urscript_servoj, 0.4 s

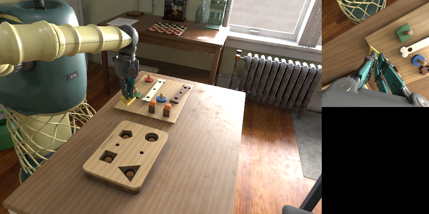R joints 118 30 78 127 111 78 -57, 503 24 95, 0 1 -100, 51 86 1, 8. Torso joints 423. Camera 1048 -631 597, -42 72 -55, 84 54 6
servoj([2.0524, 0.5235, 1.3682, 2.2196, 1.9303, 1.3599, -0.9863])
rq_move(237)
set_torso([0.423])

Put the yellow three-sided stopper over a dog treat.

servoj([2.0308, 0.6713, 1.3397, 2.1499, 1.9028, 1.4376, -1.2109])
rq_move(255)
